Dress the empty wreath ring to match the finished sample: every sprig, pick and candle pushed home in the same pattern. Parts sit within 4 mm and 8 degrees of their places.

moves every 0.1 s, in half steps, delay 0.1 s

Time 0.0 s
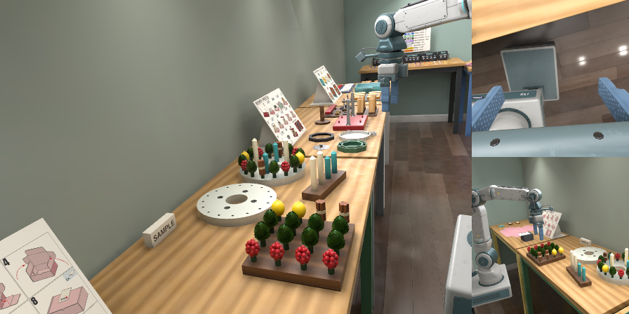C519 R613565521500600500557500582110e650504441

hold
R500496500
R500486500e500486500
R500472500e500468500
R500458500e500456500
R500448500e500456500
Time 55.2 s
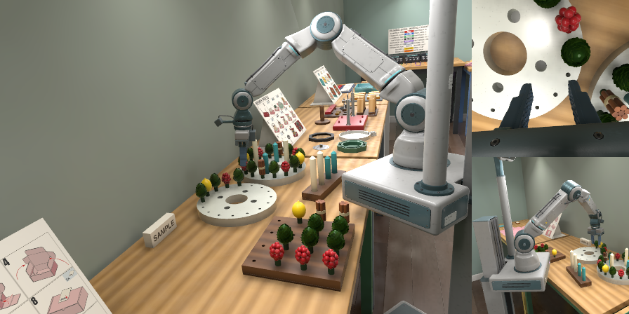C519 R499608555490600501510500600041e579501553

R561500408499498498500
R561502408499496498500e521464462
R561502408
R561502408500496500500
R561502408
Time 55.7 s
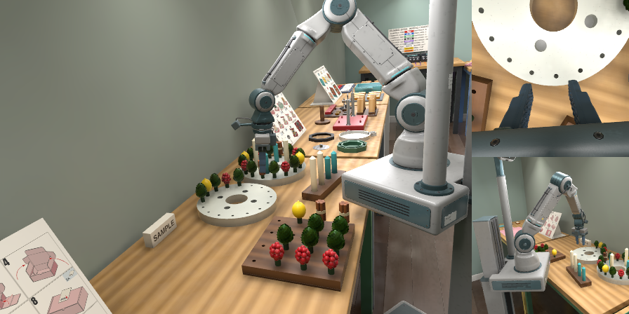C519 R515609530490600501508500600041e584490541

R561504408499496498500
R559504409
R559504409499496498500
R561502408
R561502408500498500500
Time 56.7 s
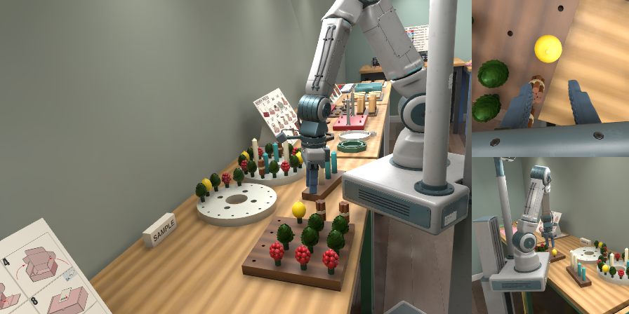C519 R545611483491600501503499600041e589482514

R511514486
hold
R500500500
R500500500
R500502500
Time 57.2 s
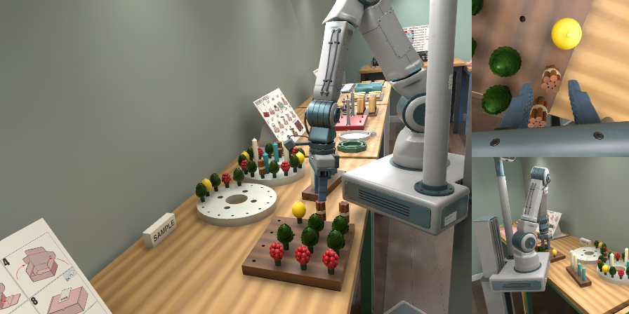C519 R547614480491600500503500600041e588482513

R500510500
R499522503
R499536503
R500546500500498500500
R500542500
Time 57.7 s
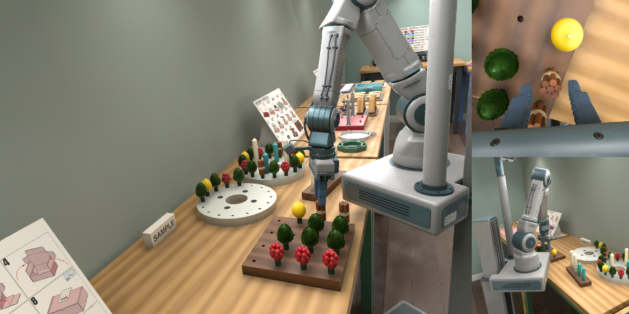C519 R546619481491600500503500600041e582486510

R501530502
R503514501
R502504499
hold
R500500500500500500460
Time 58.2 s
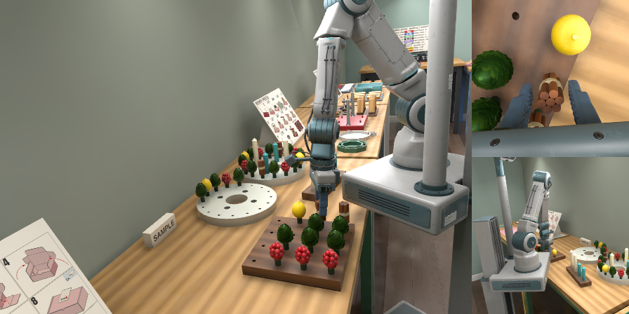C519 R546625480491600500502500600041e578488507

hold
hold
hold
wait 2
R498480501
R499460503
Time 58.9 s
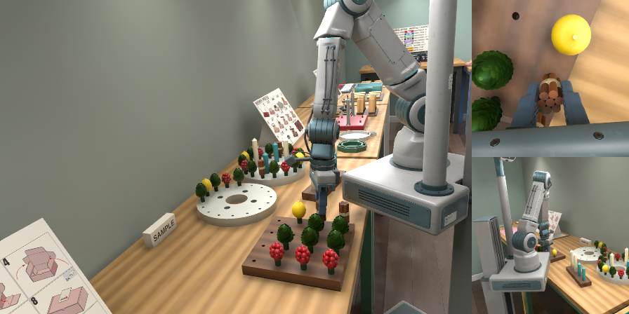C519 R546625480491600500502500600025e579487508

R496442509498502501500
R489436522498504501500
R471448549500508500500
R456466576500512500500
R447486594500514500500
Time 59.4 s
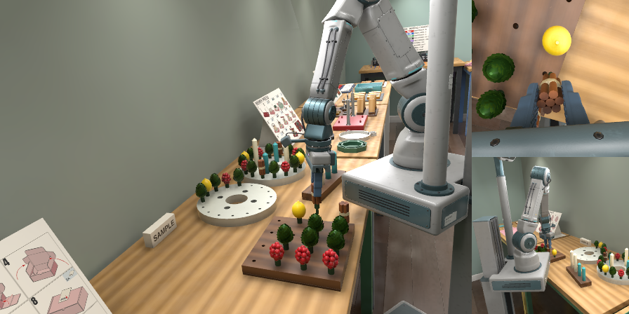C519 R542611488491600501506500600025e591482518

R445496600500516500500
R447498599500518500500
R445498600500518500500
R445500600500518500500e485520550
R445500600503520501500e483522551
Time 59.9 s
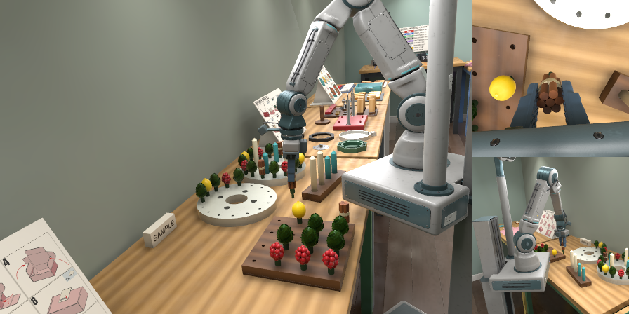C519 R528609514491600501521501598025e588485531

R445498600503520501500e483524547
R447498599500520500500
R447500599500518500500
R445500600501518502500
R444498598503516501500
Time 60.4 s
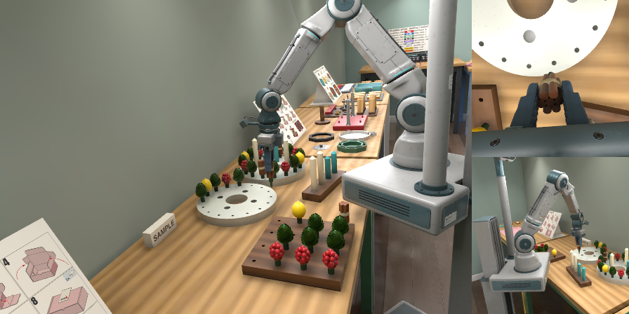C519 R514609540492600503538500593025e583493544

R446498597502514499500
R449502593500512500500
R454506586501510502500
R467516559501506502500
R482524531
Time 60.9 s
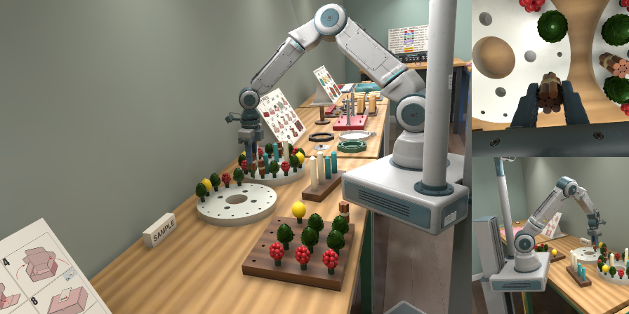C519 R501609564492600504548500588025e577503554

R493518513
hold
hold
hold
hold
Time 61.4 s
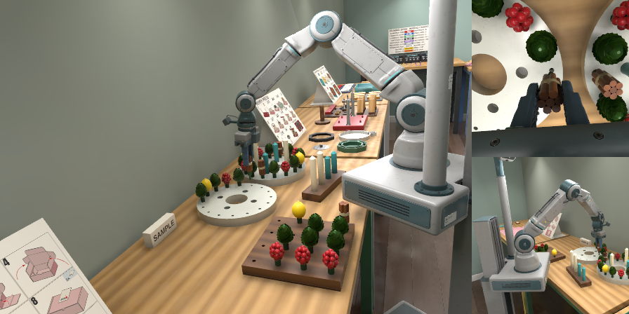C519 R500612567492600504548500587025e576504555

R500500500500502500500
R500506500
R503516501
R503524501
R501530502
R500532500
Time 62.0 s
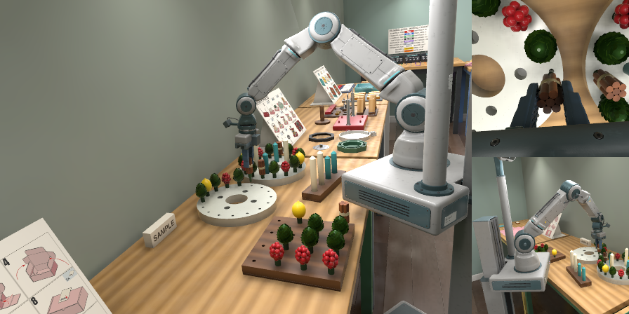C519 R500616567492600504549500587025e574506555

R500532500e490518512
R502530499
R500530500
R500522500
hold
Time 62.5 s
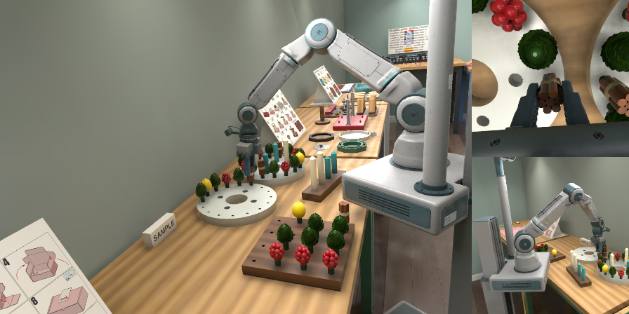C519 R500624567492600504549500587026e572510557

hold
R500508500500500500514
hold
hold
hold
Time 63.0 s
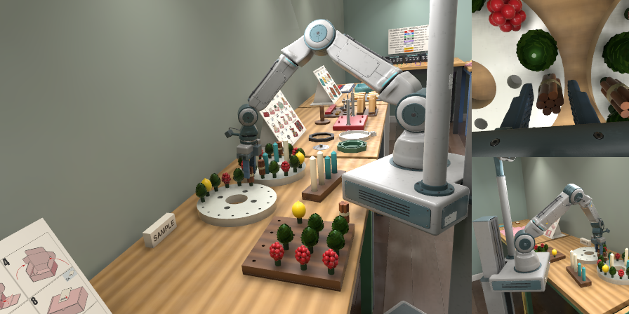C519 R500625567492600505549500587039e571510557

R502498499
hold
hold
R500482500
R500460500
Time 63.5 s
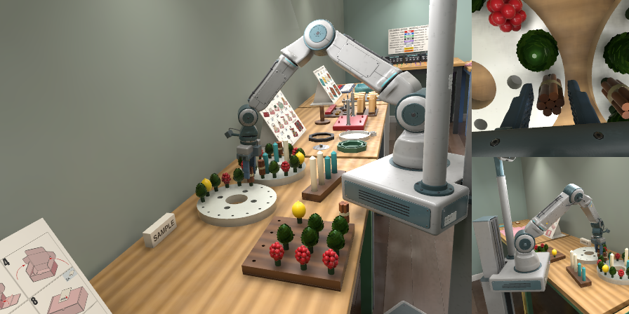C519 R500624567492600505549500587039e572510557

R502434495500502500500
R508422485500504500500
R518432457500506500500
R528454427500508500516
R537478405499512498500
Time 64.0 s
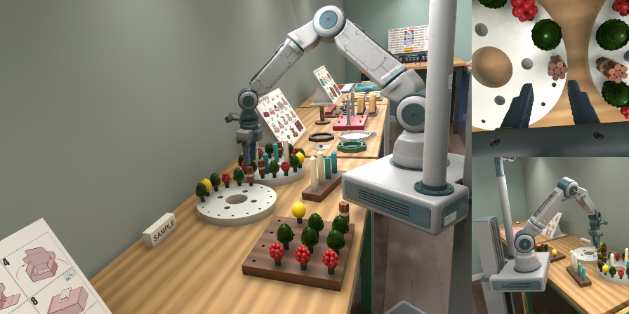C519 R504608558492600505553500585056e579498549

R540494397499514498500
R541502396500514500500
R541504396500514500500e511472447
R543504395500514500500e509476448
R541504396499514498500
